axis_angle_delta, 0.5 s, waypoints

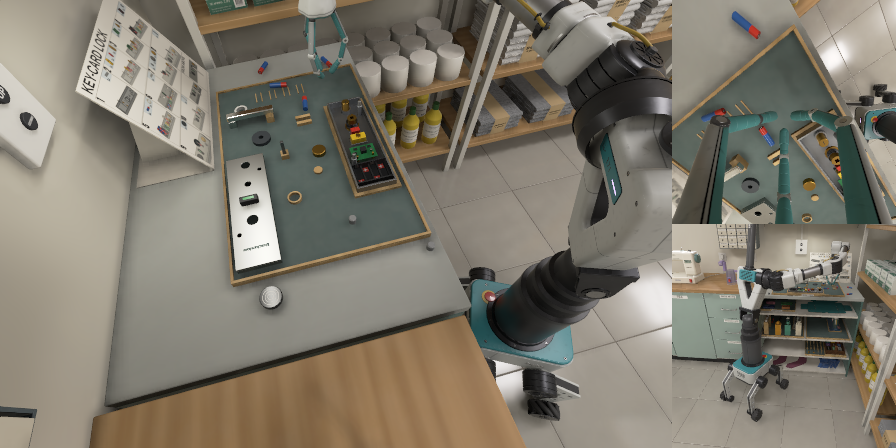R 672 -362 945, 0 0 -100, -79 61 0, 24, tips 0 -18 199, 16 9 199, -16 9 199. Base. Camera 412 410 1466, 19 -50 -84, -97 -24 -7

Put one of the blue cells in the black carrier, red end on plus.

position: 0.0 0.0 0.0; gripper: 2.4; thumb: 0.0 0.0 0.0; index: 0.0 0.0 0.0; middle: 0.0 0.0 0.0
base: 0.5 -0.8 0.0
